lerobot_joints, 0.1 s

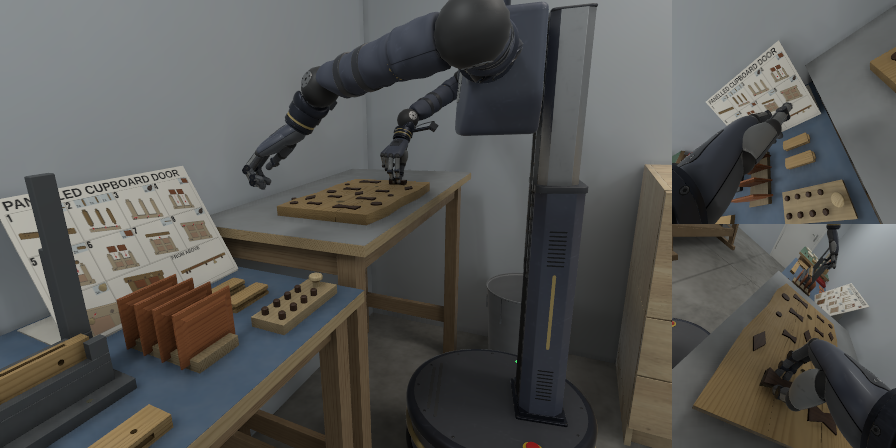R joints 66 83 -99 131 91 -31 -39, 325 -216 886, 2 7 -100, 28 96 7, 10, tips 15 34 124, 23 59 126, 6 60 125, -10 43 56, -22 42 51. L joints 52 88 -63 122 58 -52 44, 467 385 972, 0 0 -100, -100 0 0, 0, tips 64 -96 80, 23 -81 105, 5 -84 111, -13 -78 106, -32 -69 91. Torso joints 726. Base. Camera 92 1173 1133, 30 -91 -27, -95 -30 -5
{"right_j1.pos": 65.6, "right_j2.pos": 83.1, "right_j3.pos": -99.0, "right_j4.pos": 131.1, "right_j5.pos": 90.9, "right_j6.pos": -31.4, "right_j7.pos": -38.8, "right_grip.pos": 11, "right_thumb_x.pos": 15.3, "right_thumb_y.pos": 33.9, "right_thumb_z.pos": 124.4, "right_index_x.pos": 23.4, "right_index_y.pos": 59.0, "right_index_z.pos": 125.8, "right_middle_x.pos": 6.4, "right_middle_y.pos": 59.7, "right_middle_z.pos": 124.9, "right_ring_x.pos": -10.4, "right_ring_y.pos": 42.7, "right_ring_z.pos": 55.9, "right_little_x.pos": -21.9, "right_little_y.pos": 41.7, "right_little_z.pos": 50.9, "left_j1.pos": 52.4, "left_j2.pos": 88.3, "left_j3.pos": -63.4, "left_j4.pos": 122.1, "left_j5.pos": 57.8, "left_j6.pos": -52.1, "left_j7.pos": 44.5, "left_grip.pos": 0, "left_thumb_x.pos": 64.2, "left_thumb_y.pos": -96.0, "left_thumb_z.pos": 79.7, "left_index_x.pos": 23.2, "left_index_y.pos": -80.6, "left_index_z.pos": 104.8, "left_middle_x.pos": 4.5, "left_middle_y.pos": -84.2, "left_middle_z.pos": 110.8, "left_ring_x.pos": -13.4, "left_ring_y.pos": -78.0, "left_ring_z.pos": 105.9, "left_little_x.pos": -31.5, "left_little_y.pos": -68.6, "left_little_z.pos": 91.1, "t1.pos": 726.2, "forward.pos": 0.0, "left.pos": 0.0, "turn_left.pos": 0.0}

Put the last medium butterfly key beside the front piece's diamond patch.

{"right_j1.pos": 65.2, "right_j2.pos": 82.7, "right_j3.pos": -99.2, "right_j4.pos": 130.6, "right_j5.pos": 90.5, "right_j6.pos": -30.8, "right_j7.pos": -38.9, "right_grip.pos": 0, "right_thumb_x.pos": 17.3, "right_thumb_y.pos": 43.9, "right_thumb_z.pos": 120.4, "right_index_x.pos": 23.1, "right_index_y.pos": 52.4, "right_index_z.pos": 123.5, "right_middle_x.pos": 6.0, "right_middle_y.pos": 54.8, "right_middle_z.pos": 122.9, "right_ring_x.pos": -10.6, "right_ring_y.pos": 43.0, "right_ring_z.pos": 55.7, "right_little_x.pos": -21.5, "right_little_y.pos": 41.7, "right_little_z.pos": 50.9, "left_j1.pos": 52.4, "left_j2.pos": 88.3, "left_j3.pos": -63.4, "left_j4.pos": 122.1, "left_j5.pos": 57.8, "left_j6.pos": -52.1, "left_j7.pos": 44.5, "left_grip.pos": 0, "left_thumb_x.pos": 63.6, "left_thumb_y.pos": -96.5, "left_thumb_z.pos": 79.2, "left_index_x.pos": 23.3, "left_index_y.pos": -80.5, "left_index_z.pos": 104.8, "left_middle_x.pos": 4.5, "left_middle_y.pos": -84.2, "left_middle_z.pos": 110.8, "left_ring_x.pos": -13.4, "left_ring_y.pos": -77.9, "left_ring_z.pos": 105.9, "left_little_x.pos": -31.6, "left_little_y.pos": -69.2, "left_little_z.pos": 91.7, "t1.pos": 726.2, "forward.pos": 0.0, "left.pos": 0.0, "turn_left.pos": 0.0}
